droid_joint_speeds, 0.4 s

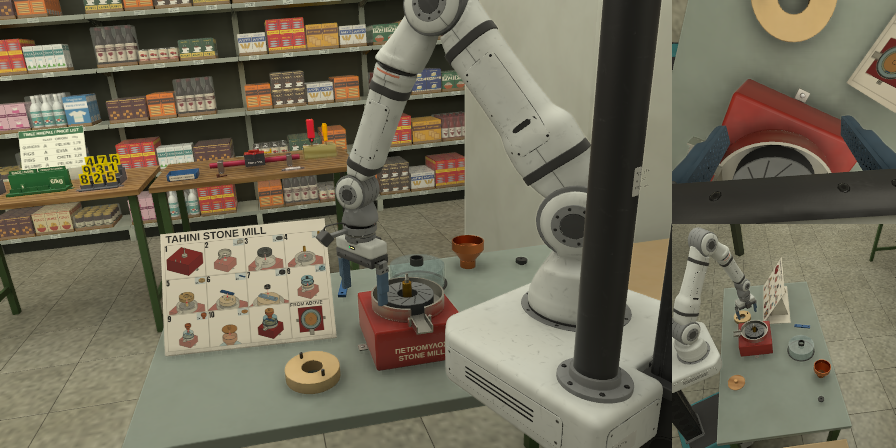R joints -26 29 127 0 23 -73, 429 179 162, 0 0 -100, 99 14 0, 106. Torso joints 589. Base. Camera -403 692 648, 83 -46 -32, -50 -86 -8

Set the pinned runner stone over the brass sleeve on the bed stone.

[-0.40, 0.40, -0.38, -0.02, -0.03, 0.49, 0.04, 0.000, 0.000, 0.000, 0.000]
